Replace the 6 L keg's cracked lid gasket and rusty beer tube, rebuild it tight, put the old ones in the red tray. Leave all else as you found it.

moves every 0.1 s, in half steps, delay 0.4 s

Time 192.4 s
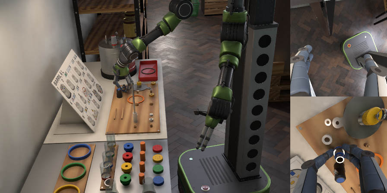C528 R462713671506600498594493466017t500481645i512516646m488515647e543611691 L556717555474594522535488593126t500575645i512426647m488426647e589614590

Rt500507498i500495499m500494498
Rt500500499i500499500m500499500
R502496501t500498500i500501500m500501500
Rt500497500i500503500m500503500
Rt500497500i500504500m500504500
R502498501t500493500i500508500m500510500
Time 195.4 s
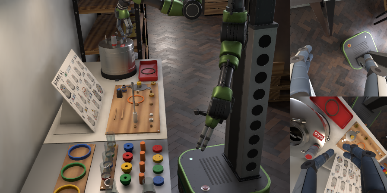C528 R465644716506599492568490427022t500480646i512519647m488519646e554613702 L556717555474594522535488593126t500575645i512426647m488426647e589614590

R452490636500526500500
R453504634501526498500
R455522626501524498500
R466546599500522500500
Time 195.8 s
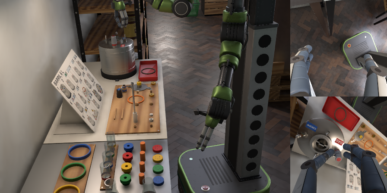C528 R460640736506599491558489419022t500480646i512519647m488519646e545611706 L556717555474594522535488593126t500575645i512426647m488426647e589614590

R478564565500518500500
R492564532
R498550512502508501500
R502530501
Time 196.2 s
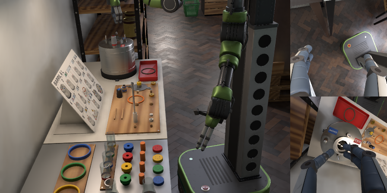C528 R451641760505599489544488411022t500480646i512519647m488519646e531605717 L556717555474594522535488593126t500575645i512426647m488426647e589614590

hold
hold
hold
hold
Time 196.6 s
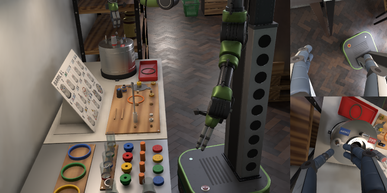C528 R448651766505599488537487408022t500480646i512519647m488519646e530604719 L556717556474594522535488593126t500575645i512426647m488426647e589614590

hold
hold
hold
hold
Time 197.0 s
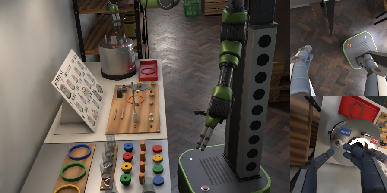C528 R448652766504599489537488408022t500480646i512519647m488519646e530604719 L556717555474594522535488593126t500575645i512426647m488426647e589614590

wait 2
R504506498
R504518498
R504530498
R503536500
R503532500
R503524500
hold
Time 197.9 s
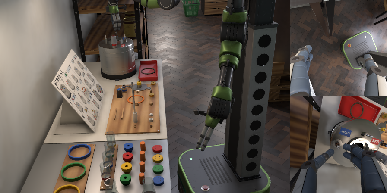C528 R449654766504599489537488408022t500480646i512519647m488519646e530604719 L556717555474594522535488593126t500575645i512426647m488426647e589614590

hold
hold
hold
Rt500505500i500495500m500496500
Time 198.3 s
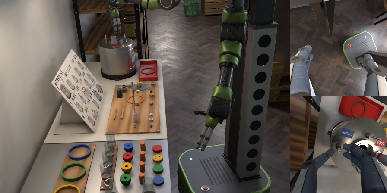C528 R449659766504599489537488408022t500480646i512519647m488519646e531605718 L556717555474594522535488593126t500575645i512426647m488426647e589614590

hold
Rt500505500i500495500m500496500
Rt500505500i500495500m500496500
Rt500505500i500495500m500496500
Rt500505500i500495500m500496500
Rt500505500i500495500m500496500
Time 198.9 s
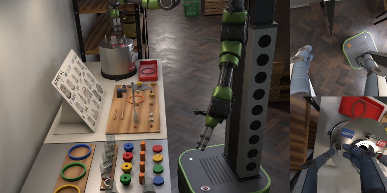C528 R449659766504599489537488408014t500484646i512515647m488516646e531605718 L556717555474594522535488593126t500575645i512426647m488426647e589614590

Rt500505500i500495500m500496500
Rt500505500i500495500m500495500
Rt500500499m500495500
Rm500494500
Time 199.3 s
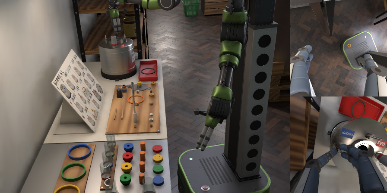C528 R449659766504599489537488408004t500490646i512510647m488512646e531605718 L556717555474594522535488593126t500575645i512426647m488426647e589614590

Rt500504499i500498499m500498499
Ri500498499
Rt500506499
hold
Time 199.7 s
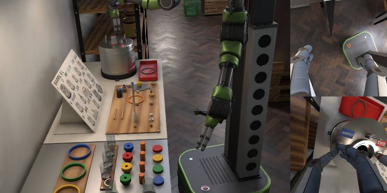C528 R449659766504599489537488408000t500491646i512506647m488509647e531605718 L556717555474594522535488593126t500575645i512426647m488426647e589614590

hold
hold
R503494500
R503490500
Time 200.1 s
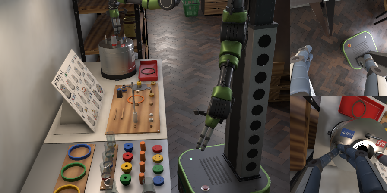C528 R449659766504599489537488408000t500493646i512505647m488510647e531605718 L556717555474594522535488593126t500575645i512426647m488426647e589614590

R503482500
R503474500
R503458500
R503440497
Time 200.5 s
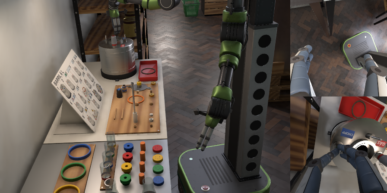C528 R449659766504599489537488408000t500493646i512505647m488510647e531605718 L556717555474594522535488593126t500575645i512426647m488426647e589614590

R509418486500496500500
R518406468500494500500
R535422435500488500500
R551452405498484499500
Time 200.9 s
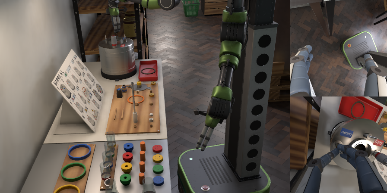C528 R449654766504599489537488408000t500493646i512505647m488510647e531605719 L556717555474594522535488593126t500575645i512426647m488426647e589614590

R563480384498480499500
R568494375498478499500
R568502375498478499500
R565504375498478499500
